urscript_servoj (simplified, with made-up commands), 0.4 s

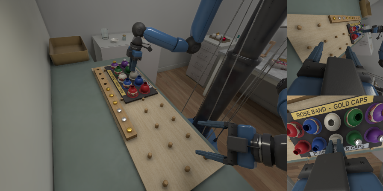R joints 39 -2 110 4 -99 -24, 384 -438 94, 17 -4 -98, -24 -97 0, 14. L joints 10 14 87 55 -97 -36, 546 109 166, 12 -80 -58, -64 -51 57, 75. Torso joints 807. Base. Camera 836 130 511, -53 -53 -66, -74 67 7
right: servoj([0.6737, -0.0268, 1.9231, 0.0719, -1.7360, -0.4117])
right: rq_move(217)
left: servoj([0.1672, 0.2492, 1.5221, 0.9634, -1.6981, -0.6354])
left: rq_move(52)
set_torso([0.807])
set_base([0.000, 0.000, 0.0000])

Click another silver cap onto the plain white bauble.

right: servoj([0.6747, -0.0253, 1.9223, 0.0728, -1.7376, -0.4128])
right: rq_move(171)
left: servoj([0.1665, 0.2497, 1.5205, 0.9629, -1.6970, -0.6359])
